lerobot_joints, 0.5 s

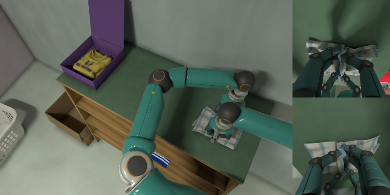R joints 136 33 -81 101 98 -83 3, 435 91 871, 14 5 -99, -9 100 4, 0, tips 0 -6 142, 12 7 144, -12 6 144. L joints 122 54 -73 90 -75 100 -20, 521 101 871, -14 3 -99, 8 -100 -4, 0, tips 0 6 142, 12 -8 145, -12 -7 144. Torso joints 322. Base. Camera -26 42 1758, 41 37 -83, 61 -79 -6
{"right_j1.pos": 136.3, "right_j2.pos": 32.6, "right_j3.pos": -81.2, "right_j4.pos": 100.6, "right_j5.pos": 97.9, "right_j6.pos": -83.1, "right_j7.pos": 2.7, "right_grip.pos": 0, "right_thumb_x.pos": 0.0, "right_thumb_y.pos": -6.3, "right_thumb_z.pos": 141.7, "right_index_x.pos": 11.5, "right_index_y.pos": 6.9, "right_index_z.pos": 143.8, "right_middle_x.pos": -11.5, "right_middle_y.pos": 5.5, "right_middle_z.pos": 144.4, "left_j1.pos": 122.1, "left_j2.pos": 53.5, "left_j3.pos": -72.9, "left_j4.pos": 90.1, "left_j5.pos": -75.2, "left_j6.pos": 99.8, "left_j7.pos": -20.2, "left_grip.pos": 0, "left_thumb_x.pos": 0.0, "left_thumb_y.pos": 6.3, "left_thumb_z.pos": 142.3, "left_index_x.pos": 11.5, "left_index_y.pos": -8.2, "left_index_z.pos": 144.6, "left_middle_x.pos": -11.5, "left_middle_y.pos": -7.4, "left_middle_z.pos": 144.4, "t1.pos": 322.5, "forward.pos": 0.0, "left.pos": 0.0, "turn_left.pos": 0.0}

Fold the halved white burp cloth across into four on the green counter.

{"right_j1.pos": 138.4, "right_j2.pos": 32.8, "right_j3.pos": -79.4, "right_j4.pos": 99.2, "right_j5.pos": 100.1, "right_j6.pos": -85.8, "right_j7.pos": 1.7, "right_grip.pos": 0, "right_thumb_x.pos": 0.0, "right_thumb_y.pos": 13.5, "right_thumb_z.pos": 129.7, "right_index_x.pos": 11.5, "right_index_y.pos": -9.9, "right_index_z.pos": 135.6, "right_middle_x.pos": -11.5, "right_middle_y.pos": -12.0, "right_middle_z.pos": 135.3, "left_j1.pos": 124.0, "left_j2.pos": 53.8, "left_j3.pos": -71.4, "left_j4.pos": 88.5, "left_j5.pos": -73.0, "left_j6.pos": 102.1, "left_j7.pos": -20.9, "left_grip.pos": 0, "left_thumb_x.pos": 0.0, "left_thumb_y.pos": -14.9, "left_thumb_z.pos": 129.4, "left_index_x.pos": 11.5, "left_index_y.pos": 9.3, "left_index_z.pos": 136.2, "left_middle_x.pos": -11.5, "left_middle_y.pos": 10.2, "left_middle_z.pos": 135.6, "t1.pos": 322.6, "forward.pos": 0.0, "left.pos": 0.1, "turn_left.pos": 0.0}
